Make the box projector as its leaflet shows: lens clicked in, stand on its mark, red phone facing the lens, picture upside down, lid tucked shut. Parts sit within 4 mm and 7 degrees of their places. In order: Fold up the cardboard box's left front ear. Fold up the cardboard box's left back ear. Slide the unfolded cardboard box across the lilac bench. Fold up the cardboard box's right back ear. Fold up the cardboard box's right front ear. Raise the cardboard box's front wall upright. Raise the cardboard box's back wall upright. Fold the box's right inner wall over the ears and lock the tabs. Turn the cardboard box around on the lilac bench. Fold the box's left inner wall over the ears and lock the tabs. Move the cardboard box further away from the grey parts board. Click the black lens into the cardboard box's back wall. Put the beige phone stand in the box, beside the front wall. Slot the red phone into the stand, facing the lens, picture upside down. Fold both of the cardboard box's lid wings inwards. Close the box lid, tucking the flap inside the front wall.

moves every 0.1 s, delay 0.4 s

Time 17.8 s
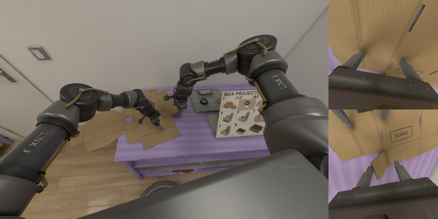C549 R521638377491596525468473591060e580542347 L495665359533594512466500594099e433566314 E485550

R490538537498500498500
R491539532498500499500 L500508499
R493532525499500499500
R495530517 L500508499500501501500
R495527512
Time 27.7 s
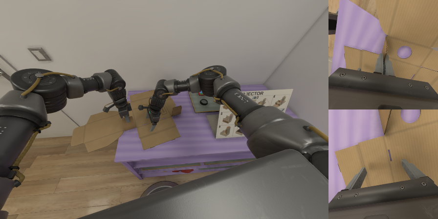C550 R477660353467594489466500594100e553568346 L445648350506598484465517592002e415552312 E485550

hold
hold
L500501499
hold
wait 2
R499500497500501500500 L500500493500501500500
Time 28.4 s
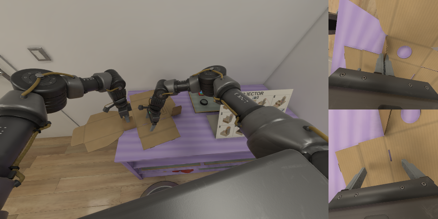C550 R477660353467594488466500594100e553568345 L445648350506599484465517592002e415552311 E485550

R499500492500502500500e502499500 L500500486500502500500
R498500487500503500500e503499500 L499500475499504500500
R496500482500504500500 L498500467499505500500
R495500477500505500500 L498500460499505500500
R494500474500506500500 L498500457499506500500
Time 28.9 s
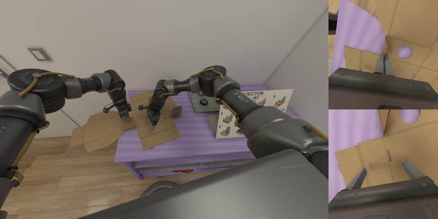C550 R477660351467594489468500595100e553568345 L445648347506599485466517592002e412552311 E485550

R494500471500507500500 L498500455499507500500e475498490
R494500471500507500500 L498500455499507500500e478498491
R494499471500507500500 L498500455499506500500e480499491
R494500471500507500500 L498500456499506500500e483499492
R495500475500506500500 L498500459499506500500
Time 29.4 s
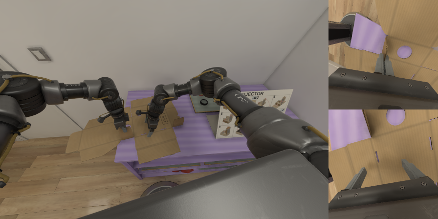C550 R474660338466594493478500598100e554570345 L444648326504599484476517596002e399551306 E485550

R496500480500505500500 L498500463499506500500
R497500485 L499500472499504500500
R498500489500502500500 L500500480500503500500
R499500495 L500500489
hold
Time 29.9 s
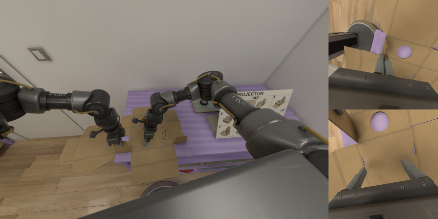C550 R472660327466594496488499599100e551573344 L443648307503599483485517597002e391551301 E485550

hold
hold
R500501500499499500500 L500500500499500500540
R500501499499498500500 L500499501499500500540
R500500499499498500500 L500492502500500501540
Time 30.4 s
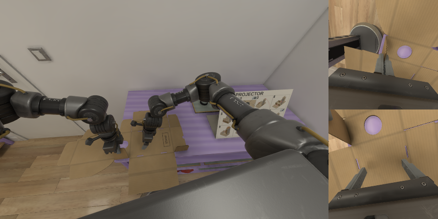C550 R471660324466594497490499599100e550574344 L443648301503599483488517598002e389552300 E485550

R500500500500498500500 L500483505501501501540
L500478513501501500536
R500500500500499500500 L499477523501500500500
L498485536502499500500
L498494547503499501500e513490507
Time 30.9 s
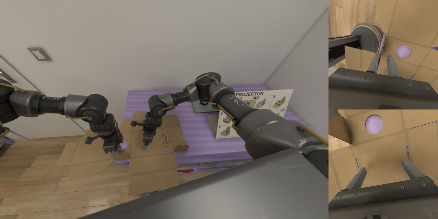C550 R471661324466594495487501599100e550574344 L443645302502599483488517598038e389549300 E485550

L498503555503500501500e520496511
L498508560504500501500e524502513
L498514560504500501500e527508514
Re498497500 L497518558504500501500e531513515
L496523556504500501500e534518515
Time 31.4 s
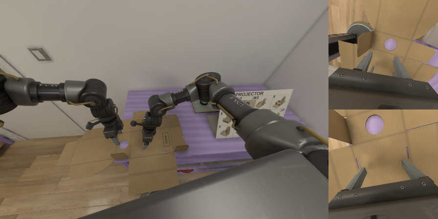C550 R471660324466594495486500599100e550574344 L442639322502599486487514598059e394543303 E485550

L495529552
L496534545
L496534538
L496528527
L497520518
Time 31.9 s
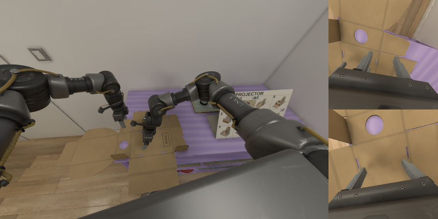C550 R471661324466594495486500599100e550573344 L440649350501600491487509599059e411551310 E485550

L498511509
L500505504
Le502505498
hold
hold
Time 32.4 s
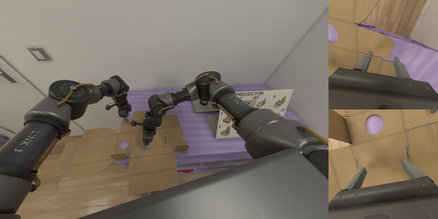C550 R471660324466594495486501599100e550573344 L439661363501600492487508599059e429564313 E485550

hold
R501508497 L500505497501500500500
R501515496501501499500 L501509494
R500517496 L501512495501500500500
R499512499 L500510498
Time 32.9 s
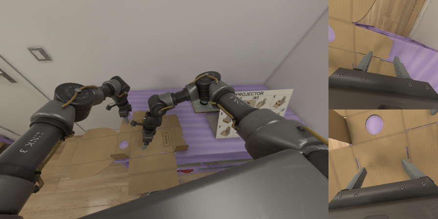C550 R471660324466594495486501599100e550573344 L439661364501600492487508599059e429565313 E485550

R500509499 L500510498
R501508500 L501508496
R501509500 L501505495
L500503494
L500502493
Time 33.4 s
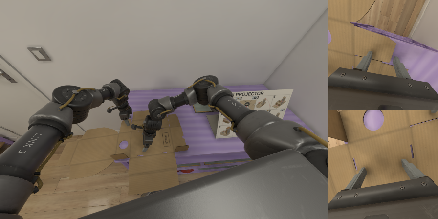C550 R471666323466594496487500599100e549578343 L439666362501600493487507599059e427568312 E485550

L500501493
R501509500 L501498494
L501493494
L501489494
L502487494
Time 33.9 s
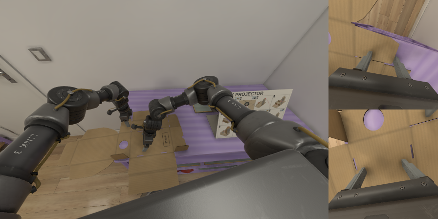C550 R470666323466594496487500599100e549578343 L439667360500600495487505599061e422567312 E485550

L502485493
L502483491
L503480487496501499500
L503479483494501499500
L504477478491500498500
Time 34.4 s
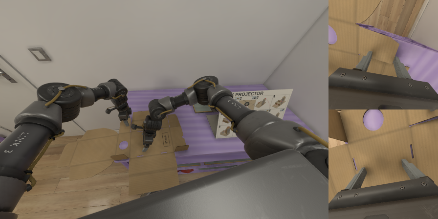C550 R471666323466594495487500599100e549578343 L439660359500600495487505599061e419563312 E485550

L505476473488500498500
L506476467486501497500e497481500
L506479462485501497500e496480499
L507485455486501497500e491480496
L507493450487501498500e486485495
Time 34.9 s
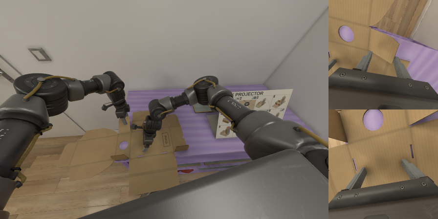C550 R471666323466594495486500599100e549578343 L440648353501599489486511598061e414554312 E485550

L508505447e478496493
L507516447
L506528452497501499500
L505537460499500500500
L504539470500500500500
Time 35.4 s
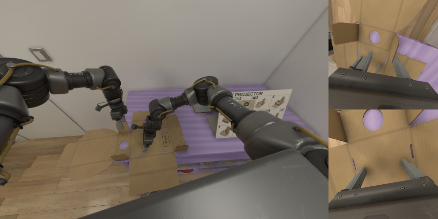C549 R470667324466594495487500599100e548579344 L443639331503596474487526596058e406543310 E485550

L503532477501500500500
L502529482
L501526488
L500523495
L500517497
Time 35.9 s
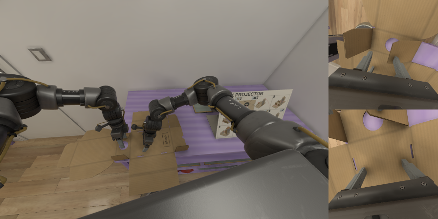C550 R471667323466594495487500599100e549578343 L445654314503597475487525596059e398555306 E485550

L501502498e500498500
R501508502 L503488498501502500500
R504502506 L506476500502507500500
R509494512500501499500 L509469503504514501500
R520484522500500497500 L512473504506524503500
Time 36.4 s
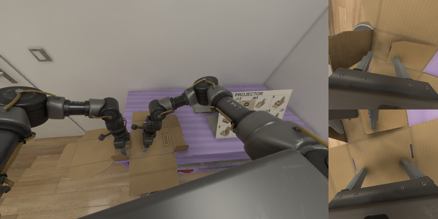C550 R470667323466594495487500599100e549578343 L446662310503597475487525596060e398561306 E485550

R530477530500500495500e519471509 L516480505509533504500
R540480538500500492500e520470508 L517486507511538504500
R545487542499500489500e519473506 L517489508512540504500
R549491546499499487500e518476504 L517491509513541504500
R550493547499499487500e514478503 L517491509513541504500
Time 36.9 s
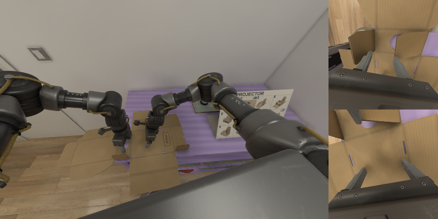C550 R478661330470595495487501599100e555571345 L451649310493599485518516597059e406549308 E485550

R550494547499500487500e509479502 L518490510513541504500
R547496546500500488500 L520490509513541505500
R537502544500500490500 L521494507512538504500
R526510540500500493500 L523501504510533503500
R514515531500500495500 L527515498508524502500e529514504
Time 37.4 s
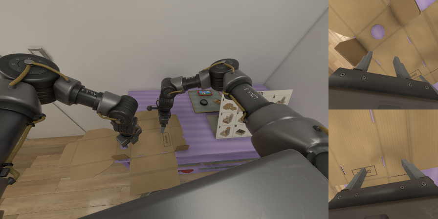C550 R503656353490599493487505599100e563560347 L460644315487598516578501562059e421541312 E485550

R504514521 L531528493505516502500e537530505
R500509511 L534537490503508501500e537543503
R500504505 L534540489
L527534489
L518524493
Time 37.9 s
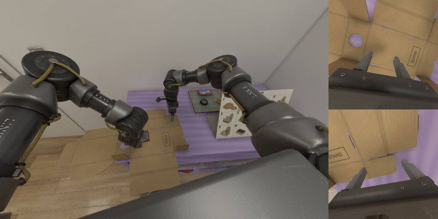C550 R515659371501600493487508599100e559559347 L473647316495593536599499515059e435545314 E485550

L509512497
hold
hold
L500500500
hold
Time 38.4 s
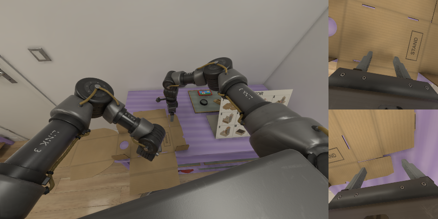C550 R515662372501600493487507599100e557561347 L485663312496593538599500513059e448562313 E485550

R500503501500499500460 L501502500499500500540
R499507503500498500500 L502507502499499501500
R499511503 L503510503
R499512501 L502511502500499500500e499514498
R500511499 L501509500e494516498
R500509497 L500508500e493516498
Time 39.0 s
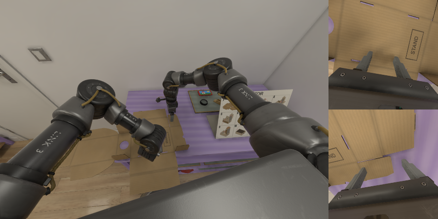C550 R514663373501600493486507599084e556562347 L486665312495593537599500514072e448563313 E485550

R501506496 L499509499e495514498
R501504495
R501502494
R501501494
R501499494
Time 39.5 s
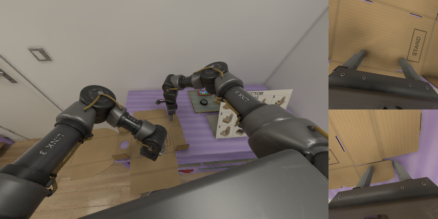C550 R514667373501600494486507599060e555565347 L486666313495592538599500514099e446568313 E485550

R501495495498499500500
R500490495 L499509500
R499487495
R499485494
R500483492
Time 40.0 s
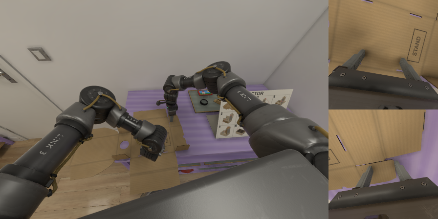C550 R515666371501600495486506599061e558564347 L486666313495593537599500514099e446568313 E485550

R500481489497500500500
R501480486495500500500
R501478481492499499500e503483500
R502476476490499499500
R503475470487499498500
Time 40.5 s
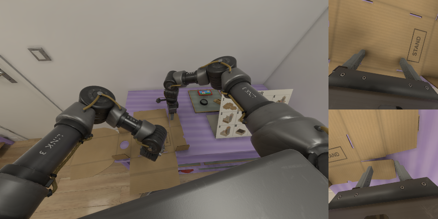C550 R515658369501600495486506599061e561559347 L486666313495593537599500514099e446568313 E485550

R504477465485499498500e502484500
R505482458485499498500e504483500
R506488452487499499500
R508498448489499499500
R508510447
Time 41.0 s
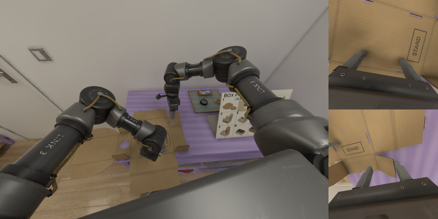C550 R516644360503598482486518597061e563549348 L486666313495593537599500513099e446568313 E485550

R507522452496499500500
R506533458499500500500
R505539466500500500500e503528500
R504533473501500501500e500523500
R503530479
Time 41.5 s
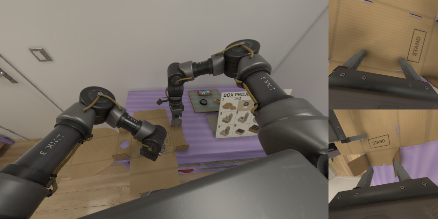C549 R520640337504596473486528595060e571548349 L486666314495592538599500513099e446569314 E485550

R502527485500500500500
R501524492
R500521496
R501503503502500504500e512507498
R502475511506500510500
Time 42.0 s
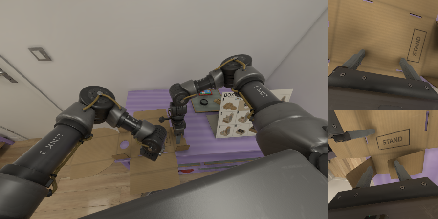C550 R522657322504597474486526596060e572561348 L486666313495592538599500513099e446568313 E485550

R504460522509501518500
R505461530509502525500
R505476536509502529500
R503491541511501531500
R502500543512501530500
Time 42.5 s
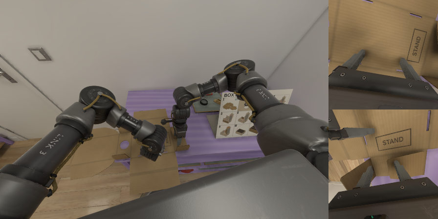C550 R523653325491598482483517597060e584560346 L486666313495593537599500513099e446568313 E485550

R501502544512501530500
R502502536510501524500
R502501520506500513500
R500500507e505500496
hold
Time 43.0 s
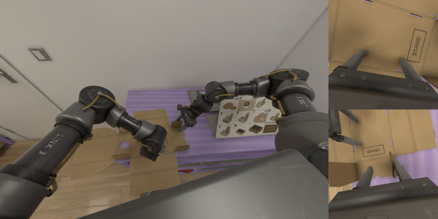C550 R524647344444583499483490598060e618566330 L486666313495593537599500513099e446568313 E485550

hold
R500502501
R500502501500501500460
R501502501500501500460 L499506501
R502502501500502500460 L500501500499500500500
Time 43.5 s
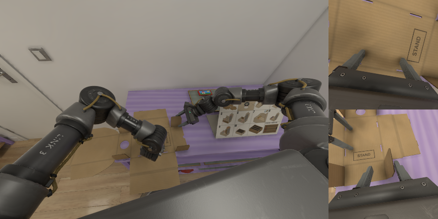C550 R525647349435576503485483597060e623568326 L486666313495593537599500513099e446568313 E485550

R502501501500502500460 L496497499
R501500500500501500460 L489494498
R500500499500500500470 L477493497
R499500499 L466497495
L466501495
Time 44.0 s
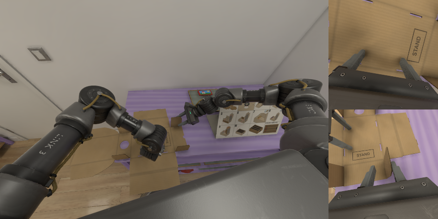C550 R525647349435575505487483598023e623568324 L485665312495593537599500513099e446568312 E485550

L476505497
L488507498
L496508499
L500508499
L500508500
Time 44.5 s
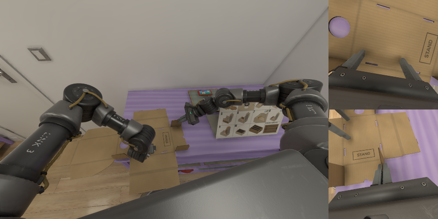C550 R525647349435576505487483598002e624568325 L473665310495593537599500513099e434567313 E485550

L500509500
hold
hold
hold
hold
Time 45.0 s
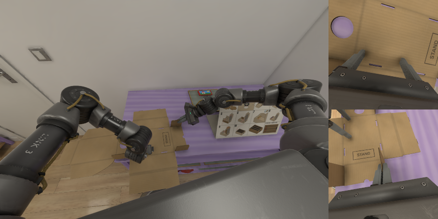C550 R525648349435576505487482598002e623568325 L471666311495593537599500513099e432568313 E485550

hold
R499500501
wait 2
R495498504495500497500
R490495507491501494500
R483493508489501490500
R477492507490501488500
R470492502495501487500
R466494498499501486500
R464498495501500486500
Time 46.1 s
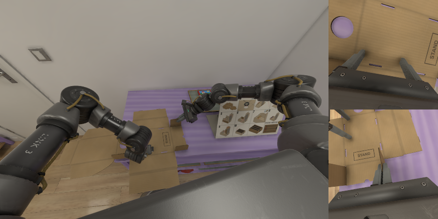C550 R523646351443582498487494599002e615565332 L471666311495593537599500513099e432568313 E485550

R464503495502500486500e438488520
R464508495502500485500
R465512495502501485500
R466518496502501485500
R468522496502501485500
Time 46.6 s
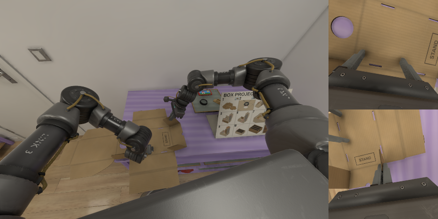C550 R509644351470595497486499599003e586557345 L471666311495592538599500514099e431568313 E485550

R472525496502501486500
R477526496502500487500e437507488
R482525497502500489500e444506486
R487523499502500492500e458509487
R491518499501501497500e477510492
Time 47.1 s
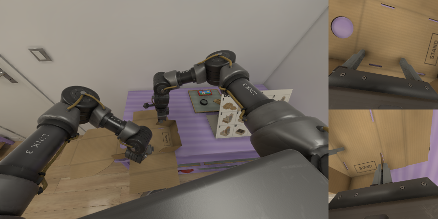C550 R495650349503600501487500599003e548556347 L471666311495592538599500514099e432568313 E485550

R495513500500501500500
hold
hold
hold
L499503500499500500460
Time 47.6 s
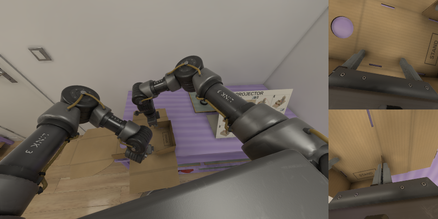C550 R490658348520598503487499599002e527558340 L471666311495592538599500514099e432568313 E485550

L500497501499500500460
L503491502499500500460
L511487503499500500460
L524490503500500500461
L536494505e535495501
L544498507e541498499
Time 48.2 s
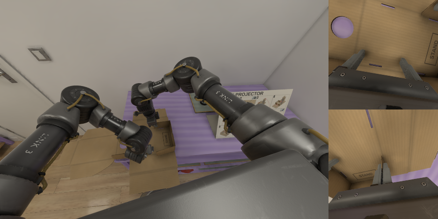C550 R490658348520598503487500599002e526558339 L471665311495593537599500514087e433567313 E485550

L544501507e539502497
L536505505e530507496
L525507503e521508496
L513509503e509507498
L504511501
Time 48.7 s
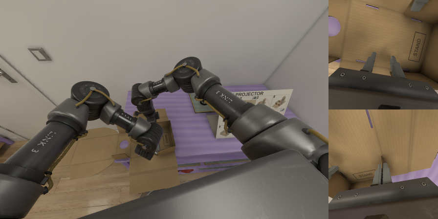C550 R489658348520598503487500599002e526558340 L487662313495593537599500514040e448565313 E485550

L500510500
L500508500
L500507500
L500508500
hold
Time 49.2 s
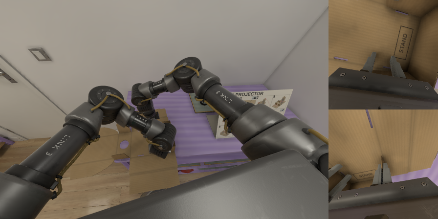C550 R489658348520598503487500599002e527558340 L496666314494593537599500514040e454569312 E485550

hold
R500505500500501503540
R500502500500500503540
R500494500500500503540
R499482501500501502540e505481503
R496467501500501503540e506468503
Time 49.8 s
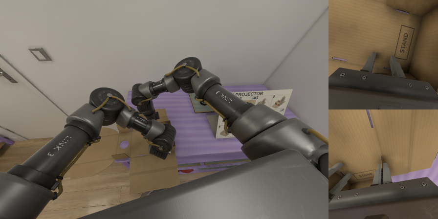C550 R490658348519598503486500599002e527558340 L496666315495592538599500514040e454569312 E485550

R491458501499500505531e509463503
R481459501498500510500
R469467501497500516500
R456478499496500522500
R446486499496500525500
